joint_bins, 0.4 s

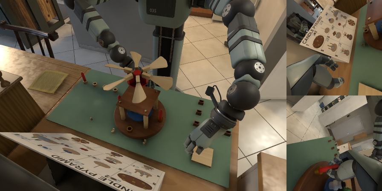R joints 99 23 58 99 9 -9 -110, 473 61 87, 22 23 -95, -13 97 21, 5, tips 12 29 104, 20 48 105, 5 45 105, -9 36 47. L joints 105 22 12 37 -18 -44 -42, 700 298 152, 0 0 -100, -82 58 0, 30, tips 12 -18 104, 20 -61 105, 6 -61 105, -8 -34 55. Torso joints 728. Base. Camera 968 244 646, -61 -25 -75, -36 93 -2

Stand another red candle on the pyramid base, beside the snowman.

125 127 126 126 126 128 126 0 128 128 128 128 128 128 128 128 128 128 128 128 128 128 128 128 128 128 128 94 128 128 128 128 128 128 128 128 128 128 128 128 128 128 128 128
